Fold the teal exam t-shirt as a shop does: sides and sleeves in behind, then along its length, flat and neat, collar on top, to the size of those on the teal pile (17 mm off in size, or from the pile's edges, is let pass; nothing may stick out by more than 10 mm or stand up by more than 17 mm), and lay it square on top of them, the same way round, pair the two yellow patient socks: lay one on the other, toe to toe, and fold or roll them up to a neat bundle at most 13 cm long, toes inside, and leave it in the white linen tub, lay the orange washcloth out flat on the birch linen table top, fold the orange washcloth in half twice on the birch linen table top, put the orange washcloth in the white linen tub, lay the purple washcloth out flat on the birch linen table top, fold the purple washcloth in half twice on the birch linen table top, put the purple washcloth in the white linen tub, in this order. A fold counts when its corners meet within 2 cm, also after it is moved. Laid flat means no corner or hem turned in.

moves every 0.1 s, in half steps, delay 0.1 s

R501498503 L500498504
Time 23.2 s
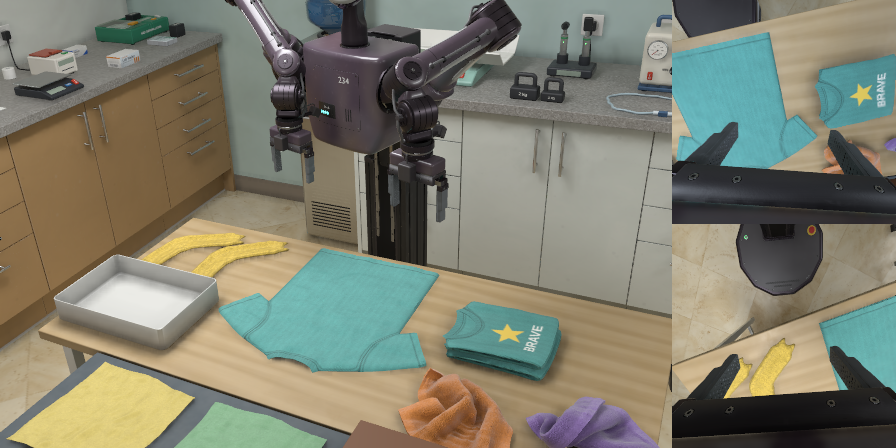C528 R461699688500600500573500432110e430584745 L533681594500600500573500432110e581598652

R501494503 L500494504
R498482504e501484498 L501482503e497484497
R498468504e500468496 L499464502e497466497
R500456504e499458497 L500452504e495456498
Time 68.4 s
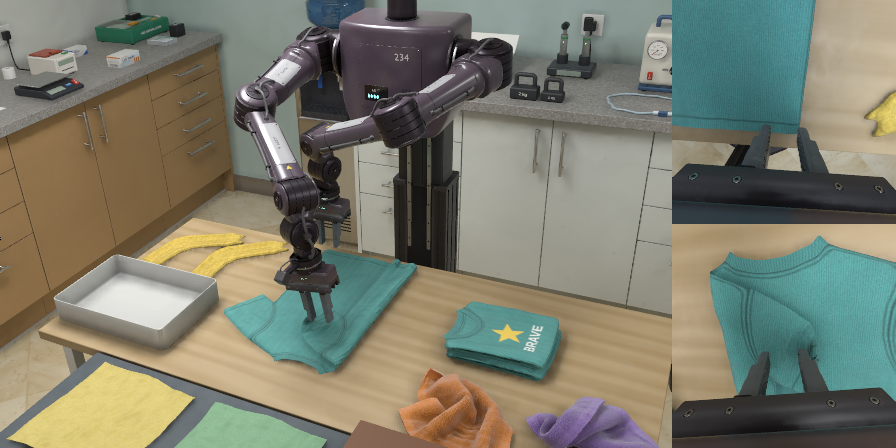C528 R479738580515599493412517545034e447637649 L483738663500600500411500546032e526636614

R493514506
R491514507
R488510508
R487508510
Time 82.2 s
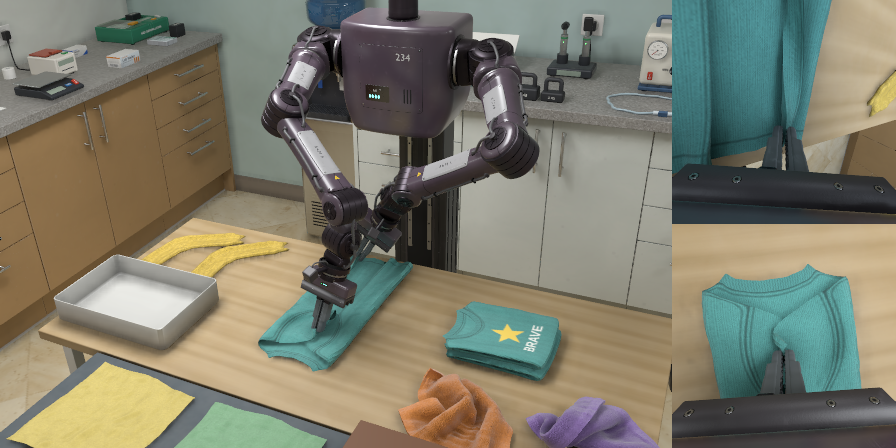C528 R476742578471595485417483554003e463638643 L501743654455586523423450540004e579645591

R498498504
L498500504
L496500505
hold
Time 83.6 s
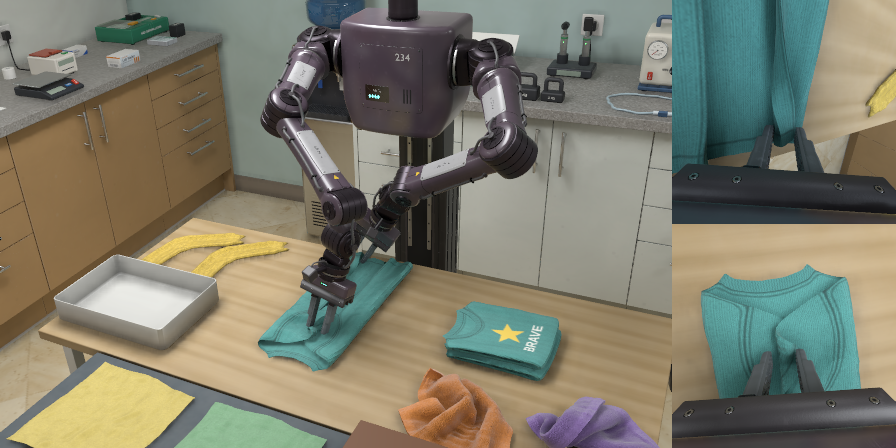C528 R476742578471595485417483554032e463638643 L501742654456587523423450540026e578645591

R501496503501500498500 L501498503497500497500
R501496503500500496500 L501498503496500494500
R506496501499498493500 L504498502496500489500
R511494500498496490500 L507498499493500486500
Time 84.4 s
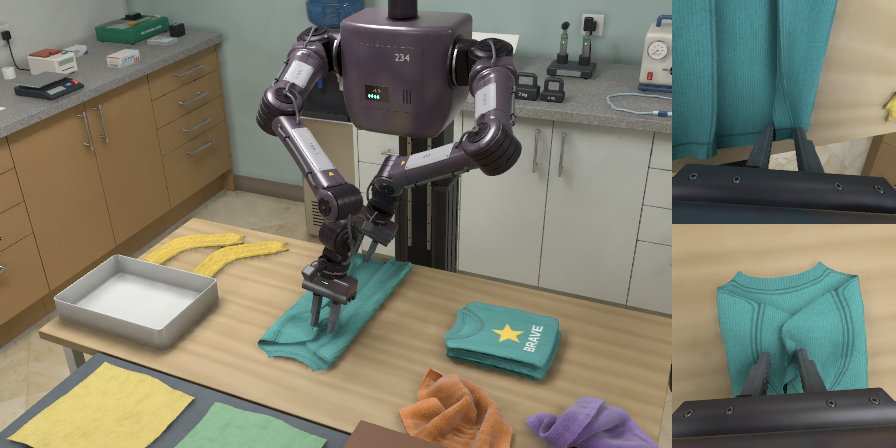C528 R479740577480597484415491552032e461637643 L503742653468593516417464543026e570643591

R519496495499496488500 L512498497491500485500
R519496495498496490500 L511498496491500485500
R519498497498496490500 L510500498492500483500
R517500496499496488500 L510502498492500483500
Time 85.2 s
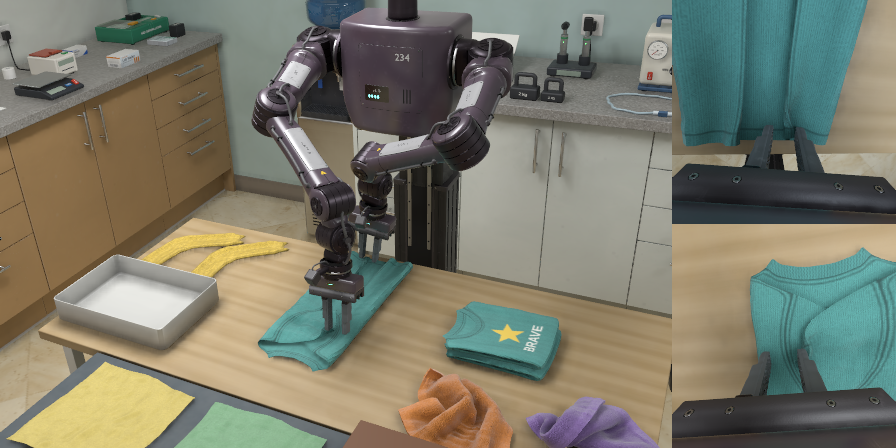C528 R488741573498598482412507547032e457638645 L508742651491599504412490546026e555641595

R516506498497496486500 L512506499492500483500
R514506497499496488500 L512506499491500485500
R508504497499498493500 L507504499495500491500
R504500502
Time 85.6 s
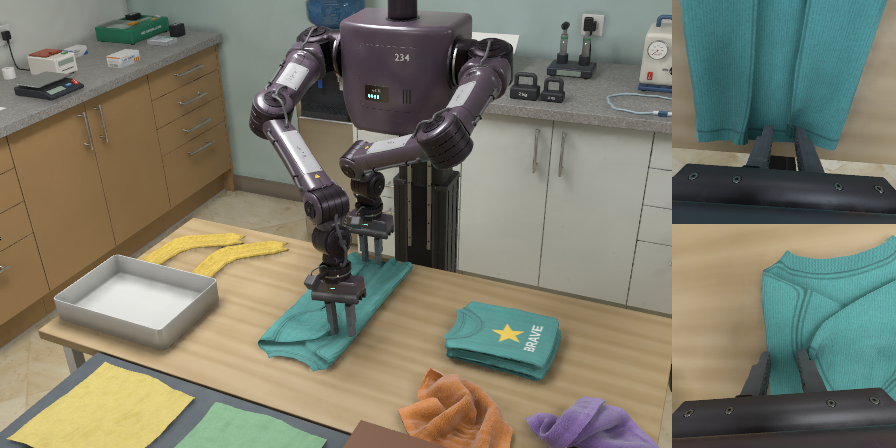C528 R491742572508598480411516544032e456640646 L510744650503600498411503546026e547642599

hold
hold
hold
hold
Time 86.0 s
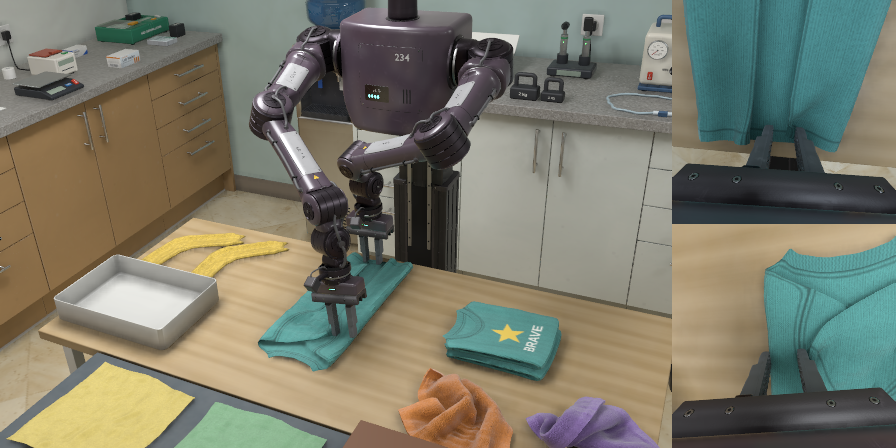C528 R491743572509598480412517544032e456640646 L510744650504600498411505546026e547642599

hold
hold
R500500504
L502500501
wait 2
R499488502 L504488502
R498478504 L504476500501498503500
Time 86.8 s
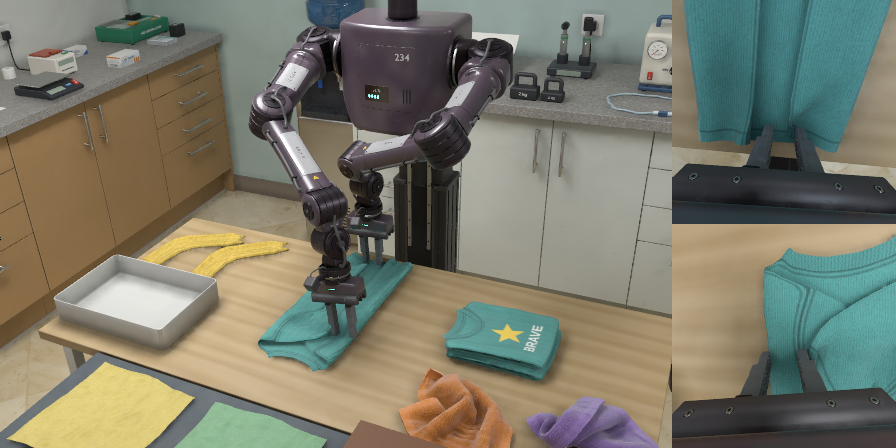C528 R491743573509598480412517544032e455640646 L510744650504600498411505546026e547642599

R498470505500502500500 L505470498501496503500
R497470507 L509468495501496503500
R494470508500504500500 L512466492500496504500
R492472509500506500500 L514466489502494505500
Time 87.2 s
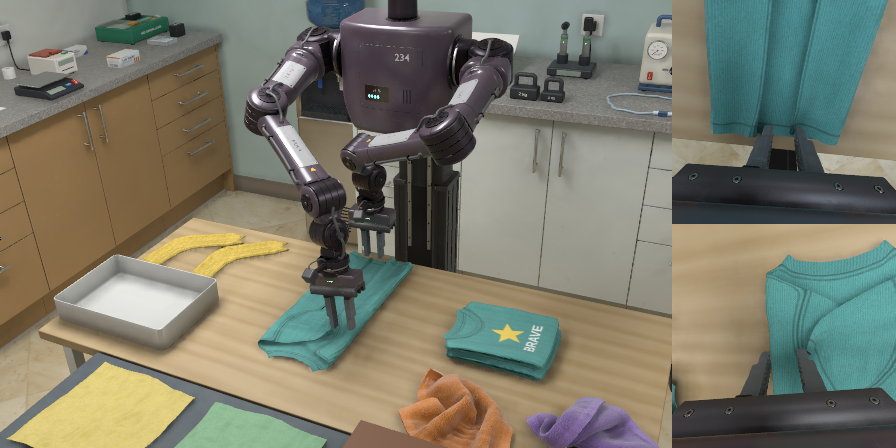C528 R491737573509598480412517544032e452637646 L511738649502600499410503544026e550639597

R485474515501514503500 L517470481501484503500
R479478519505524504500 L520474474500472500500e539478480
R471480522507530505500e490486502 L523474467500466500500e547476481
R464482528506532507500 L524474456500464500500
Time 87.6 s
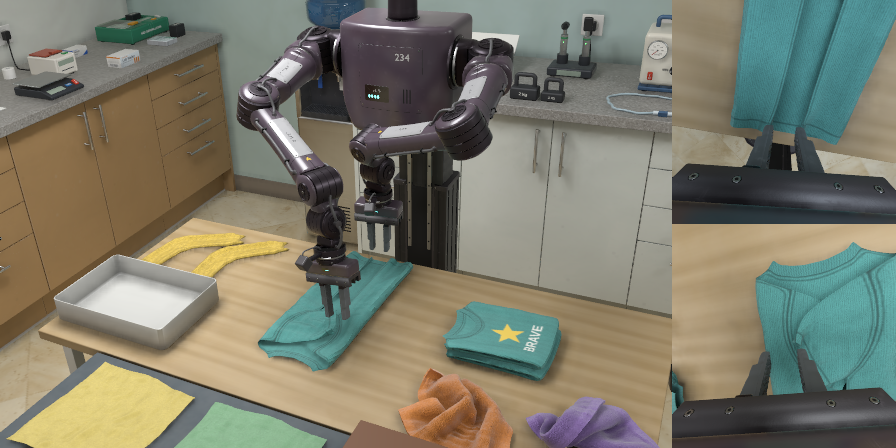C528 R487732576505598481417515554032e448634648 L515732644500600500405500532026e557634593

R456484531504530506500 L525478448500466500500
R453486534504528506500 L527482442500468500500
R452488536505526504500 L526486441500470500500
R453490534505524504500 L525490443500472500500
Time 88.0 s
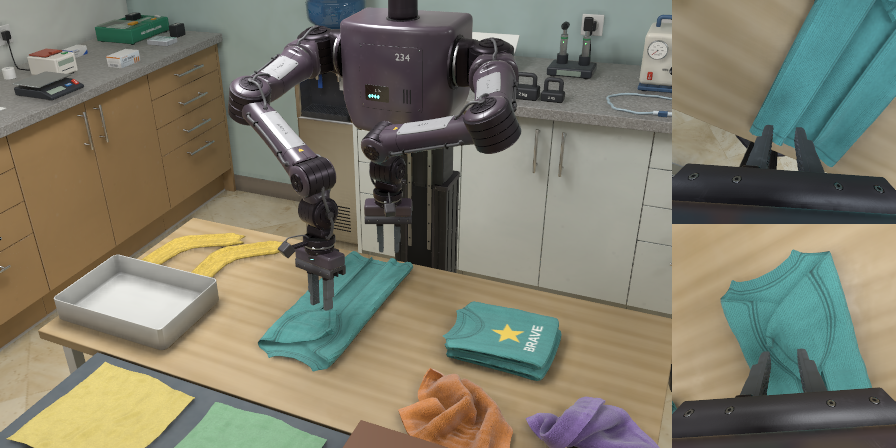C528 R478729582496599484432509572032e443632650 L521727633500600500400500507026e571630589

R456494531505522504500 L523492447500476500500
R464498528503518503500 L519494456498480499500
R479500517 L511496474
R492498508
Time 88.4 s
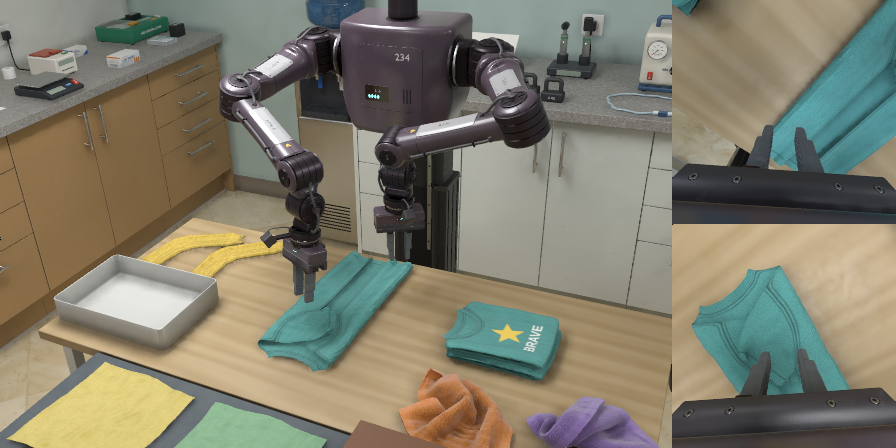C528 R468727588491599488444505583032e437631654 L525725621500600500401500488026e584627588

R498498504500500500500 L499500502500500500500
R501498503
R501498503500502500500 L500498504500500500540
R499498502501508498500 L495498507500504500540
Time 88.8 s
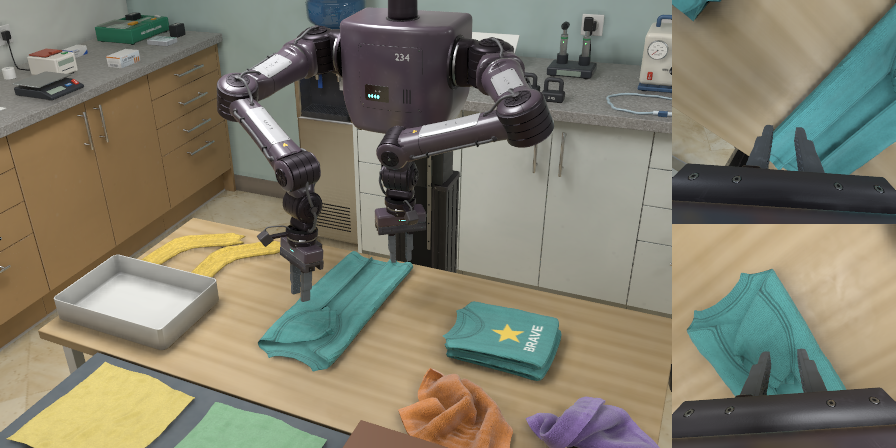C528 R467727589491599488445505584032e436631655 L526725620500600500401500487026e585627588

R496500500501514498500 L491500511500506500540
R494500499501518498500 L487502514500508500540
R492498499501520498500 L485502515500510500540
R491498500502522496500 L484504517500510500540
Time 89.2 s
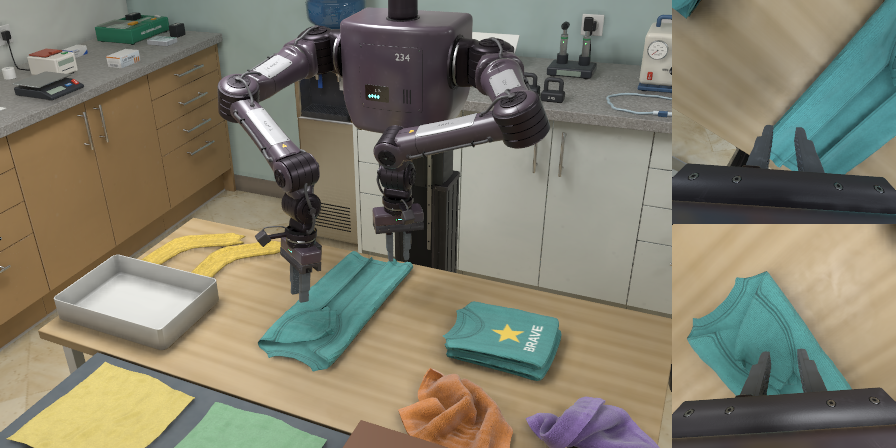C528 R467727589491599489454505588032e437632655 L524725621500600500400500491026e582628588

R491498500502526496500 L486504518500510500540
R489498500502528496500 L483504519500512500540
R491500500502528496500 L483506519500514500540
R491500500502530496500 L483506519500514500540
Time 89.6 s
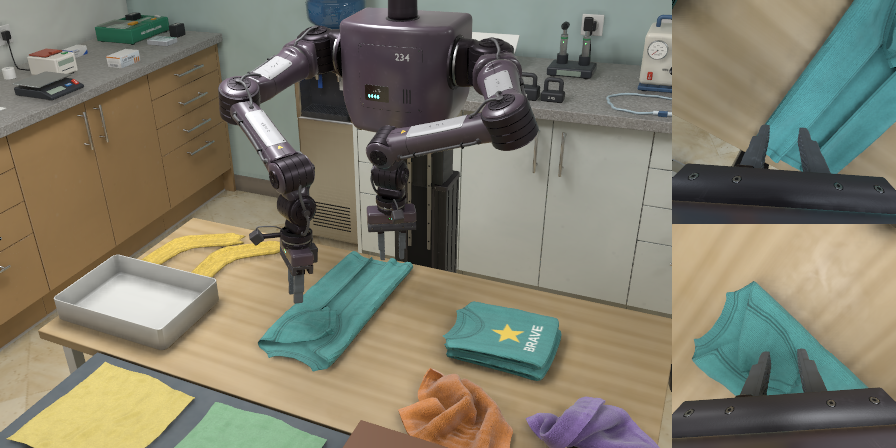C528 R465727588492599492471505596032e437634654 L520726625500600500400500499042e577629588

R489498500502532496500 L483508519500514500540e467502505
R489498500502532496500 L483508519500514500540
R491498500502532496500 L483508519500514500534
R493498501502532495500 L483510519500514500500
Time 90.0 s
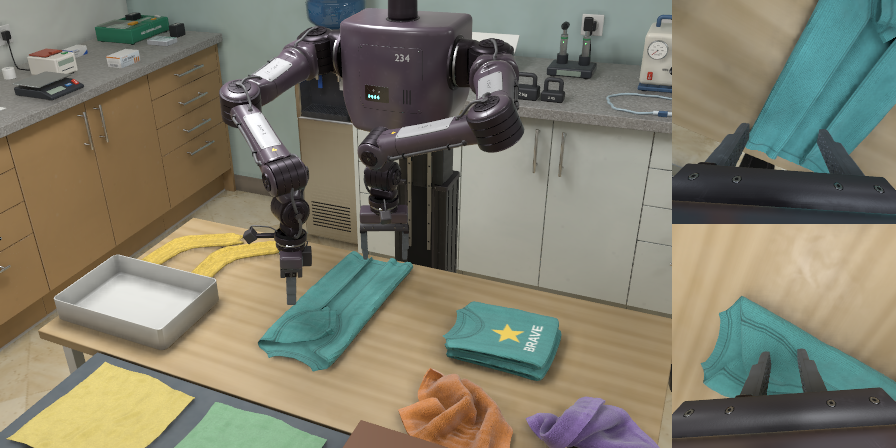C528 R462728587494600495495504600032e438635654 L517728628500600500401500510090e570630589

R491500500502534495500 L486510518499516502500
R491498500502536496500 L487512516499516502500
R493498501502534496500e509502495 L487512514500516500500
R492498503502534495500 L490512513500516500500
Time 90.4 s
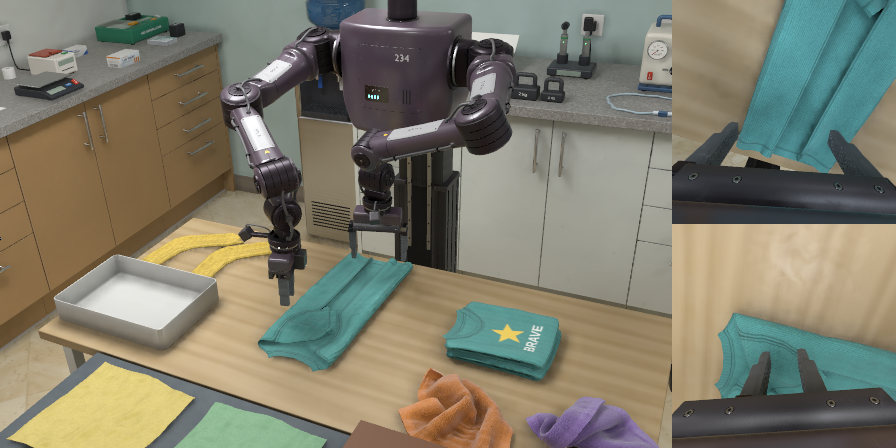C528 R460727587497600498522502598032e438637654 L513731632500600500402500522110e565631590

R492498503502532496500e504494495 L490512513500514500500
R492500503501524498500 L491512511500512500500
R493498501501514498500 L493512512500510500500
R492498503 L493514510500508500500
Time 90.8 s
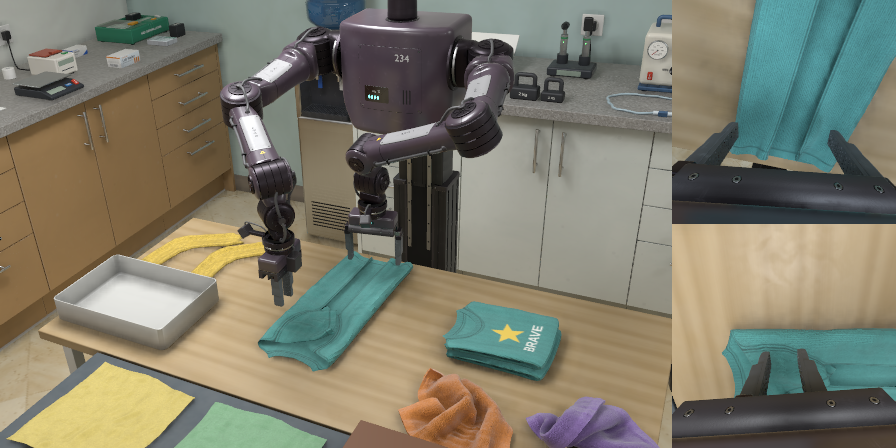C528 R458728587499600500543500590032e438636654 L510734634500600500405500532110e561633591

R494500504500502500500 L494516508500506500500
R494500504 L496516509500506500500
R494500504 L497516507500506500500
R494500504 L497514507499506502500
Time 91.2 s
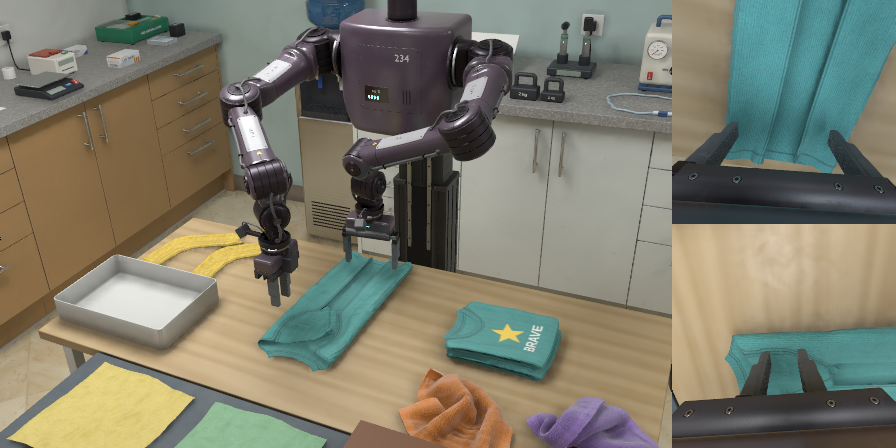C528 R456728587500600500546500589032e438636654 L509737636501600500407500538110e558636593

R494502504 L497514507499506502500
L499514506500504500500
R497500503 L500514504500504500500
R497500503 L500512504500504500500
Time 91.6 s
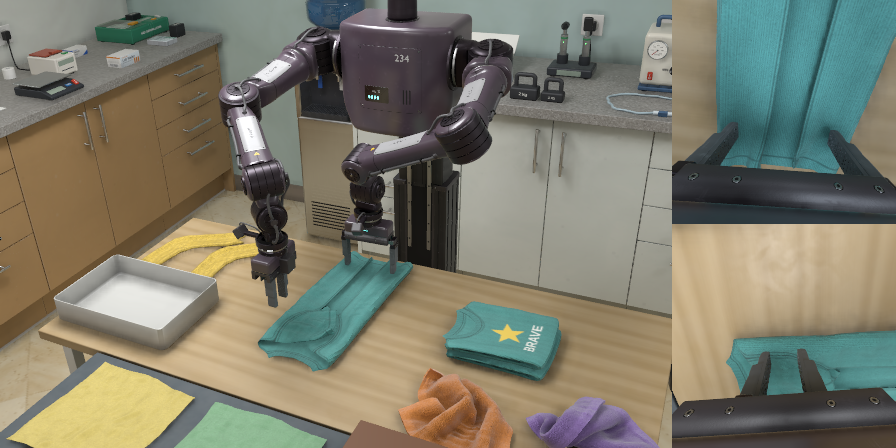C528 R455728587500600501546500589032e437637655 L508741637500600500409500541110e556638594

R498500504 L500510504
L498506504500502500500
R501498503
L502498501
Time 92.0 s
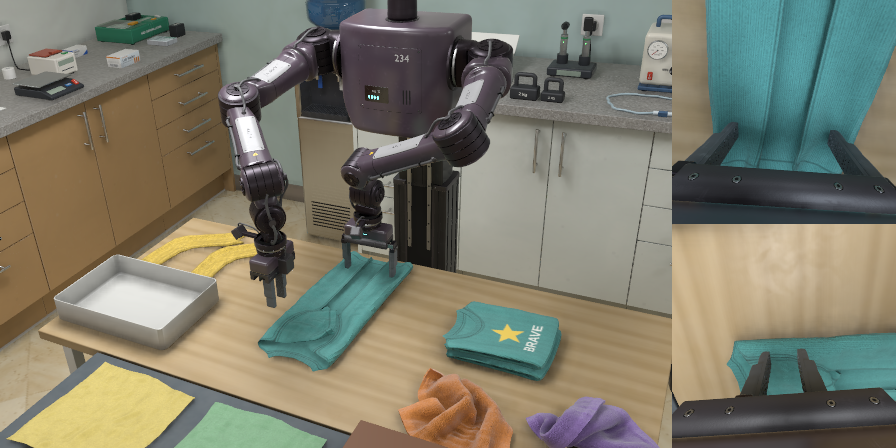C528 R454729588500600500546500589032e437637655 L508743638500600500410500543110e555639594

R501498503
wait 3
L501500503
hold
hold
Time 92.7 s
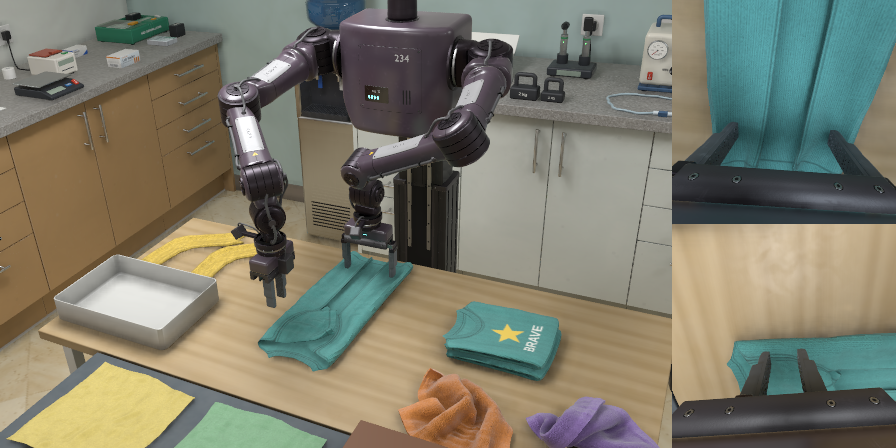C528 R454729588500600500546500589032e437637655 L508743638500600500410500544110e555639594

L502500501
hold
hold
L501500503
hold
L502500501
L502500501
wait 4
L502500505
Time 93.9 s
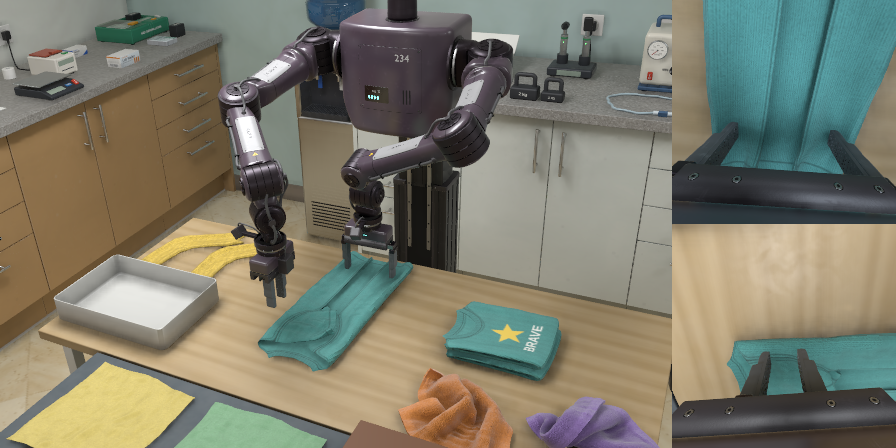C528 R454729588500600500546500589032e437637655 L508744638500600500410500544110e555639594

L505500509
L508500512
L508498512
L508500512
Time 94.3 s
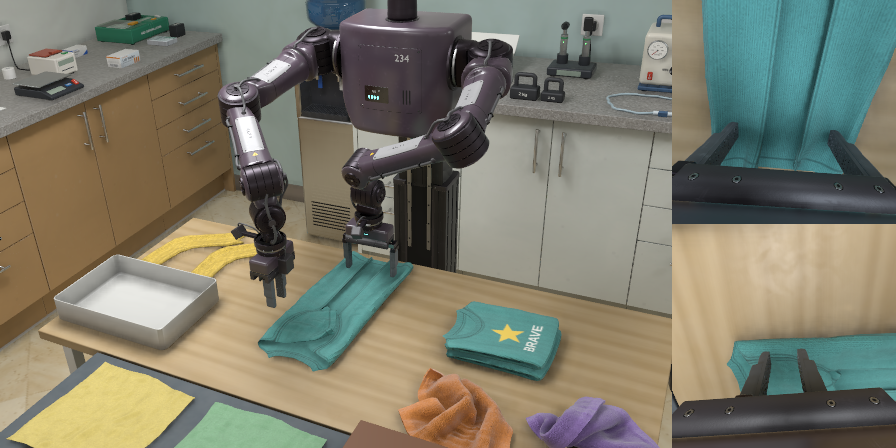C528 R454729588500600500546500589032e437637655 L509744640500600500410500544110e555640594

L509500515
L510500517
L510500517
L510500517
